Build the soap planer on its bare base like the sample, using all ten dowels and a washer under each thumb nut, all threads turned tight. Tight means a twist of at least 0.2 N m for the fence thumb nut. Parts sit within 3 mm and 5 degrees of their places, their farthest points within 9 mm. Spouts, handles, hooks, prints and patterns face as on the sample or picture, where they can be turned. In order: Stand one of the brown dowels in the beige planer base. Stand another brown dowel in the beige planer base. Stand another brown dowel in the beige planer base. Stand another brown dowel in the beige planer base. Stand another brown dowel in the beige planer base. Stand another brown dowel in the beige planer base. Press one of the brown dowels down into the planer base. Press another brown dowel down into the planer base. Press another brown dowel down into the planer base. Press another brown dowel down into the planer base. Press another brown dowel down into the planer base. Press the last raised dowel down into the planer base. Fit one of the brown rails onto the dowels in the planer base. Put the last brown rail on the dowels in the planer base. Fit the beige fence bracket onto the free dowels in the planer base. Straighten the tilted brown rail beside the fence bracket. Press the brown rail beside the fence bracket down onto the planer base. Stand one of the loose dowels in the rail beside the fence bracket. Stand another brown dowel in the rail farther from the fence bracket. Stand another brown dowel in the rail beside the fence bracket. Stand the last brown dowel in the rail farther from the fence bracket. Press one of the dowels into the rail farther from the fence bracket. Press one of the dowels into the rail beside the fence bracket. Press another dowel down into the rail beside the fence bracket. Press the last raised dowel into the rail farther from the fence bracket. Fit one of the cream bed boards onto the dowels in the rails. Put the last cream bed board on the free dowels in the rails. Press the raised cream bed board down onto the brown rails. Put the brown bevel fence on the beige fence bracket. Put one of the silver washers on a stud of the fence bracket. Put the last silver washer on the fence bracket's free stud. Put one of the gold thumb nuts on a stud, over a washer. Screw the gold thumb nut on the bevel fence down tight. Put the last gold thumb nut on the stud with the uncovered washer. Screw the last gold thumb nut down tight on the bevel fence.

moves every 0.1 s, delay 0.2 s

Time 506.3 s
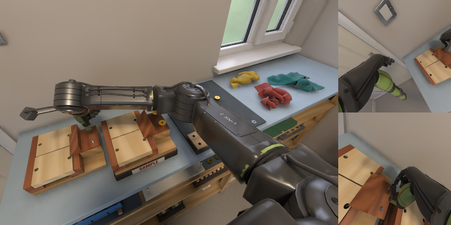C543 R428605344501600500456500590006t518531607i518561608m506544567r490541560l478540554e516565330 L376549294501600500545500411096t515512623i521394624m504394625r487393622l472396602e373539208

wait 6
R500500500499500499500
R500501500499500498500
R500503500
R501506500
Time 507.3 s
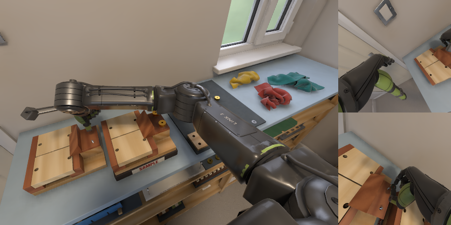C543 R428605344502600499456502590006t518531607i518561608m506544567r490541560l478540554e515565329 L376549294501600500545500411096t515512623i521394624m504394625r487393622l472396602e373539208

R502507500
R502506500
R501504499
R501502499
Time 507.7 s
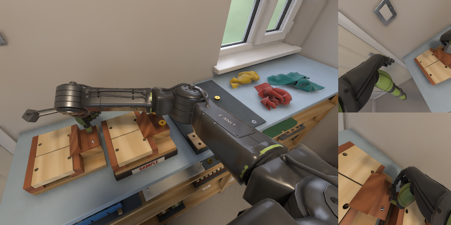C543 R428608345503600499456502590006t518531607i518561608m506544567r490541560l478540554e515566329 L376549294501600500546500411096t515512623i521394624m504394625r487393622l472396602e373539208

hold
hold
hold
R502500500
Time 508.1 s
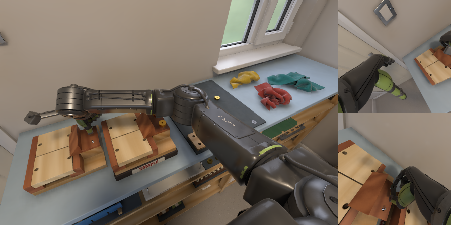C543 R428609344503600499456502590006t518531607i518561608m506544567r490541560l478540554e515567329 L376549294501600500545500411096t515512623i521394624m504394625r487393622l472396602e373539208

R501501500
R501501500
R501500499
R501500499
R501501500
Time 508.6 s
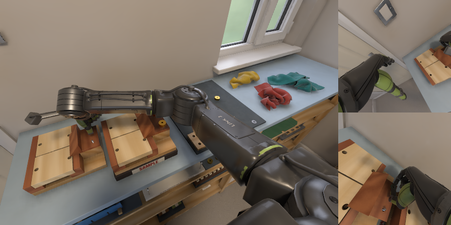C543 R428610345503600499456502590006t518531607i518561608m506544567r490541560l478540554e515567329 L376549294501600500545500411096t515512623i521394624m504394625r487393622l472396602e373539208

R501501500
R502501499
R502502499
R501502500
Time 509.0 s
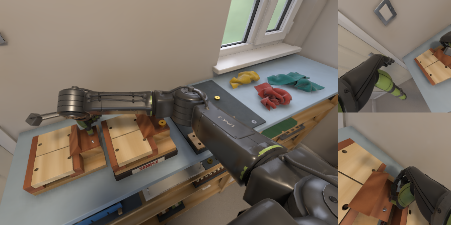C543 R428611344503600499456502590006t518531607i518561608m506544567r490541560l478540554e515568329 L376549294501600500545500411096t515512623i521394624m504394625r487393622l472396602e373539208

hold
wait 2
Rt499501499i500498499
Rt500499500i500499500
Rt500498500i500502500
